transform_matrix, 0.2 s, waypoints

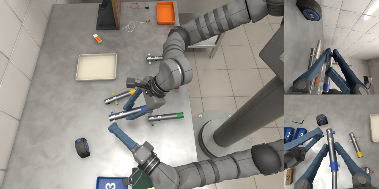R 637 -170 136, 59 -10 -80, -16 -99 1, 24. L 712 -140 128, 36 -93 0, 0 0 100, 6. Camera 694 93 801, -17 -42 -89, -91 42 -2
right matrix: 0.791 -0.160 0.590 0.637 -0.125 -0.987 -0.100 -0.170 0.599 0.005 -0.801 0.136; gripper: 0.024
left matrix: 0.931 0.001 0.364 0.712 0.364 -0.001 -0.931 -0.140 -0.001 1.000 -0.001 0.128; gripper: 0.006

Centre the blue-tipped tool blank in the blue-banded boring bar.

right matrix: 0.791 -0.160 0.591 0.636 -0.124 -0.987 -0.100 -0.170 0.599 0.006 -0.800 0.138; gripper: 0.000
left matrix: 0.932 0.001 0.363 0.710 0.363 0.000 -0.932 -0.148 -0.001 1.000 0.000 0.128; gripper: 0.000
